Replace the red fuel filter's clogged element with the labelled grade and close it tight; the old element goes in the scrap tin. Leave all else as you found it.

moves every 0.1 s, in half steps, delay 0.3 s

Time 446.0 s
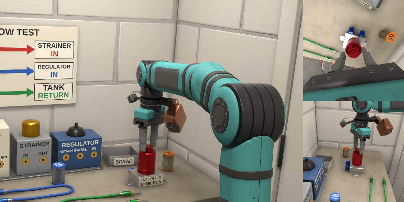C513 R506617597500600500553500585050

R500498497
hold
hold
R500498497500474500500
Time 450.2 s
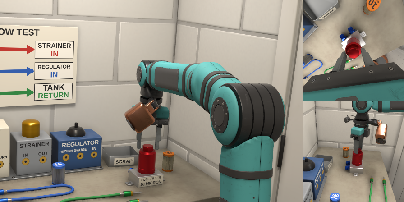C513 R505617597500600500600500506046

R500498497500628500500
R500498497500636500500
R500498497500638500500
R501498498502638501500
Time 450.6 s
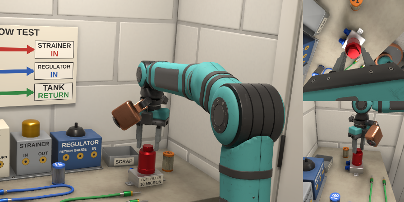C513 R506617597500600499590500456046

R501496498503636500500
R501496498501636498500
R500498497500636500500
R500498497500638500500
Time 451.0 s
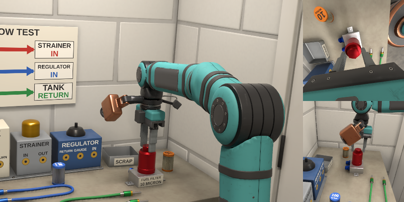C513 R506617597500600499527499404046

R500498497502638501500
R500498497501638498500
R501498498501636498500
R501498498501636498500
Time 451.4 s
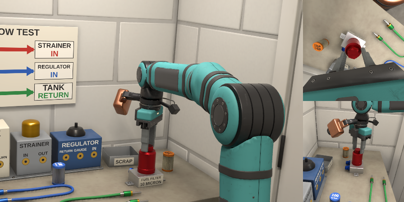C513 R506617597500600499447499415046

R500498497500636500500
R500498497500636500500
R500498497500636500500
R501498498501638498500
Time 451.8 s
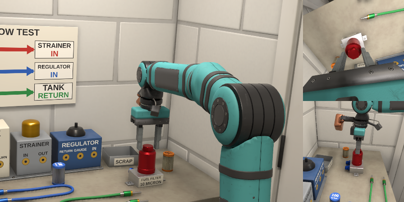C513 R506617597500600500402500482046

R500498497500638500500
R500498497498638499500
R500498497498636499500
R500498500498636499500
